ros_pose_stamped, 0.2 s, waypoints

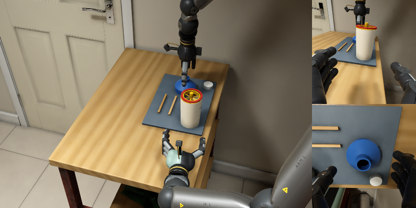R 557 -336 93, -1 0 -100, 11 -99 0, 106, tips 0 -62 145, 23 61 147, 0 61 146, -23 61 146. L 468 41 100, 14 -99 -9, -99 -14 1, 103, tips 0 61 144, 23 -59 147, 0 -59 147, -23 -59 147. Base. Camera 280 896 1019, 24 -72 -66, -95 -31 -1
right_pose: {position: {x: 0.5571, y: -0.3358, z: 0.0930}, orientation: {x: 0.998, y: 0.057, z: -0.004, w: 0.001}}
right_gripper: {position: 0.1061}
right_thumb: {thumb_x: 0.0000, thumb_y: -0.0625, thumb_z: 0.1448}
right_index: {index_x: 0.0230, index_y: 0.0613, index_z: 0.1468}
right_middle: {middle_x: 0.0000, middle_y: 0.0613, middle_z: 0.1464}
right_ring: {ring_x: -0.0230, ring_y: 0.0610, ring_z: 0.1463}
left_pose: {position: {x: 0.4679, y: 0.0406, z: 0.1005}, orientation: {x: 0.559, y: -0.481, z: 0.508, w: 0.444}}
left_gripper: {position: 0.1026}
left_thumb: {thumb_x: 0.0000, thumb_y: 0.0611, thumb_z: 0.1445}
left_index: {index_x: 0.0230, index_y: -0.0592, index_z: 0.1468}
left_middle: {middle_x: 0.0000, middle_y: -0.0592, middle_z: 0.1468}
left_ring: {ring_x: -0.0230, ring_y: -0.0592, ring_z: 0.1468}
base: {forward: 0.0000, left: 0.0000, turn_left: 0.000}

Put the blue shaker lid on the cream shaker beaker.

right_pose: {position: {x: 0.5578, y: -0.3350, z: 0.0660}, orientation: {x: 0.998, y: 0.057, z: -0.003, w: 0.001}}
right_gripper: {position: 0.1058}
right_thumb: {thumb_x: 0.0000, thumb_y: -0.0629, thumb_z: 0.1447}
right_index: {index_x: 0.0230, index_y: 0.0615, index_z: 0.1462}
right_middle: {middle_x: 0.0000, middle_y: 0.0613, middle_z: 0.1462}
right_ring: {ring_x: -0.0230, ring_y: 0.0614, ring_z: 0.1462}
left_pose: {position: {x: 0.4716, y: 0.0035, z: 0.0835}, orientation: {x: 0.559, y: -0.482, z: 0.508, w: 0.444}}
left_gripper: {position: 0.1021}
left_thumb: {thumb_x: 0.0000, thumb_y: 0.0616, thumb_z: 0.1449}
left_index: {index_x: 0.0230, index_y: -0.0591, index_z: 0.1473}
left_middle: {middle_x: 0.0000, middle_y: -0.0591, middle_z: 0.1473}
left_ring: {ring_x: -0.0230, ring_y: -0.0591, ring_z: 0.1473}
base: {forward: 0.0001, left: -0.0001, turn_left: 0.000}
